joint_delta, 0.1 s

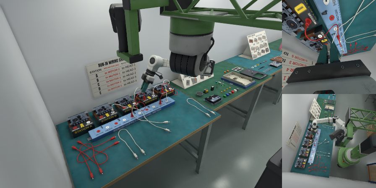R joints 70 65 -95 83 -90 71 112, 807 -92 196, 9 44 -89, -98 21 0, 12. Torso joints 536. Base. Camera -74 448 812, 73 -43 -53, -54 -84 -5

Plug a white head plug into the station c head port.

R514405522432544437436488 B500500500
